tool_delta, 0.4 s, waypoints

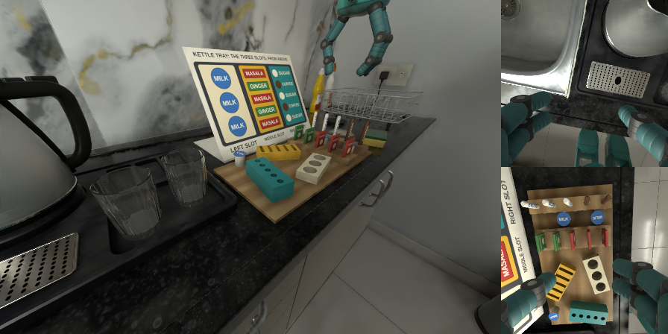R 208 -6 422, 0 100 0, 62 0 -79, 57, tips 0 -38 145, 12 37 147, -12 36 147. L -350 -5 20, 0 100 1, 66 -1 75, 70, tips 0 44 146, 12 -42 147, -12 -42 147. Base. Head -38 30. Camera 214, 0 50 87, 100 0 0

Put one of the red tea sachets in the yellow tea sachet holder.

R500500500500500500501i500500500m500500500 L500500500500500500501t500500500i500500500m500500500 B498474499 E500500
